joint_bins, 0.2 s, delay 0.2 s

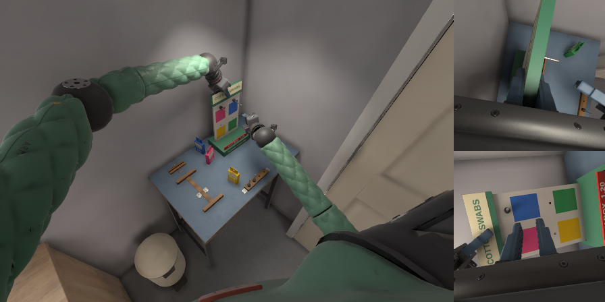R joints 2 26 -4 106 1 -34 107, 814 -416 1027, 95 -6 -29, -30 -13 -95, 22. L joints 82 -9 -103 46 101 -47 -18, 937 -365 1105, 17 -46 -87, -94 -34 0, 15. Torso joints 938. Base. Head -23 49. Camera 134 -35 1693, 60 -25 -76, -39 -92 0

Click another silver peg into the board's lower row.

125 135 122 137 133 95 122 50 128 128 128 128 128 128 128 0 129 128 128 128 128 128
